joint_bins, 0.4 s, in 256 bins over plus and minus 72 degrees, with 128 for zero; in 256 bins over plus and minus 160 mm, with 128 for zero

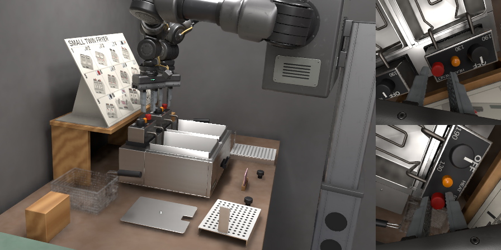R joints 100 8 -127 81 -56 15 -152, 580 -126 1003, 0 0 -100, 69 72 0, 23. L joints 97 2 -113 78 -69 12 140, 555 47 1024, -1 0 -100, 46 89 0, 29. Torso joints 869. Base. Camera -103 1234 1378, 37 -88 -29, -91 -41 6

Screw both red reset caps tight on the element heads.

128 128 128 128 128 128 128 53 125 128 127 127 130 126 127 53 128 128 128 128
